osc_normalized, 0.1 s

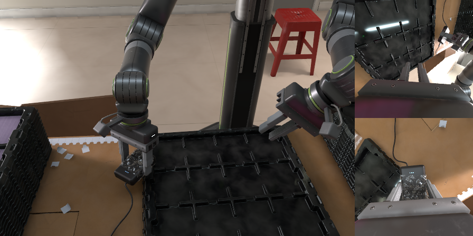R 540 -431 76, 17 -3 -99, -62 -78 -8, 61. L 560 -123 189, -24 -53 -81, -22 -79 58, 20. Camera 1065 -353 665, -76 4 -65, 5 100 0

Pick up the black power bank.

[0.031, 0.133, 0.027, 0.024, -0.001, -0.020, 0.06, -0.022, -0.025, -0.038, -0.110, 0.020, 0.007, 0.63]
